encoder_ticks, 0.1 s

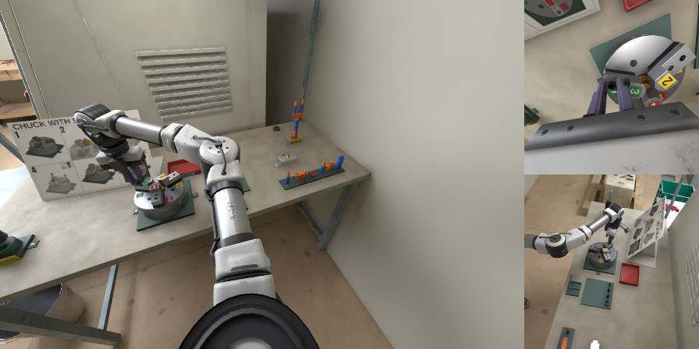R joints 1 100 -86 68 -82 97 -116, 760 349 122, 0 0 -100, 8 -100 0, 20. Torso joints 608. Base. Camera 252 -13 546, 73 -12 -67, -16 -99 0
2057,3186,1071,2822,1112,3155,725,20,608,0,0,2048

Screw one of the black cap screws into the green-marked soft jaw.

2059,3180,1080,2828,1101,3157,430,0,608,0,0,2048
